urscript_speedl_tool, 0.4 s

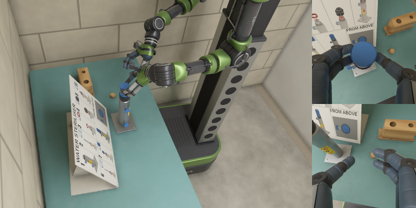R -7 970 976, -60 71 -36, -52 0 86, 31, tips 0 -25 145, 12 24 147, -12 24 147. L -17 918 813, -64 76 2, 8 4 100, 33, tips 0 25 144, 12 -25 146, -12 -25 147. Camera 1174, 9 78 62, 99 -12 0

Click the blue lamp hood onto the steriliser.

speedl(in_tool([-0.001, 0.000, -0.002, 0.00, 0.00, 0.00]), a=5) # right
rq_move(192) # right
set_thumb([0.000, 0.000, 0.000]) # right
set_index([0.000, 0.000, 0.000]) # right
set_middle([0.000, 0.000, 0.000]) # right
speedl(in_tool([-0.002, 0.001, -0.001, 0.00, 0.00, 0.00]), a=5) # left
rq_move(218) # left
set_thumb([0.000, 0.000, 0.000]) # left
set_index([0.000, 0.000, 0.000]) # left
set_middle([0.000, 0.000, 0.000]) # left
